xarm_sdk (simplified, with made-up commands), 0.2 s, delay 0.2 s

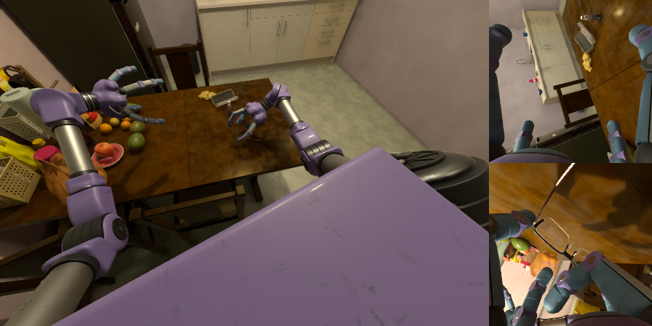R 675 -322 85, 14 72 -68, -92 36 18, 134, tips 0 -75 179, -26 0 113, 0 79 181, -55 0 179. L 803 25 331, 41 -81 -41, -76 -6 -64, 195, tips 0 110 179, 110 0 179, 0 -110 179, -110 0 179. Camera 82 -34 757, 48 -26 -84, -48 -88 0
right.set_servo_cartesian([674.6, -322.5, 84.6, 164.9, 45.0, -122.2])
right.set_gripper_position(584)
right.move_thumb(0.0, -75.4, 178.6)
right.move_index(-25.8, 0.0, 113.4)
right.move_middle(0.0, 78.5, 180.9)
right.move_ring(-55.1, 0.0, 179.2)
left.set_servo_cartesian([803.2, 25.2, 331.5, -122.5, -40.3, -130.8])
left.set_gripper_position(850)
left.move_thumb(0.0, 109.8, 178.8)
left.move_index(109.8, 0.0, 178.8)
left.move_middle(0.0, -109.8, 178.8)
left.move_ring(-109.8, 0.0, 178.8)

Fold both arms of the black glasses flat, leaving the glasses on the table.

right.set_servo_cartesian([712.4, -278.9, 133.1, 143.1, 38.3, -149.8])
right.set_gripper_position(522)
right.move_thumb(0.0, -62.3, 177.7)
right.move_index(-25.9, 0.0, 113.1)
right.move_middle(0.0, 62.1, 181.2)
right.move_ring(-55.2, 0.0, 178.9)
left.set_servo_cartesian([803.4, 24.6, 331.5, -122.5, -40.3, -130.8])
